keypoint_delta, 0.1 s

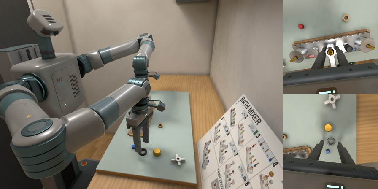R -23 492 561, 0 100 0, -49 0 -87, 56. L -17 473 840, 0 100 0, -23 0 -97, 37. Base. Camera 556, -2 42 91, 100 5 0

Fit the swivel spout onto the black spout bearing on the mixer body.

R500516499500500500500500500 L501500500501500508497500491 B500500500
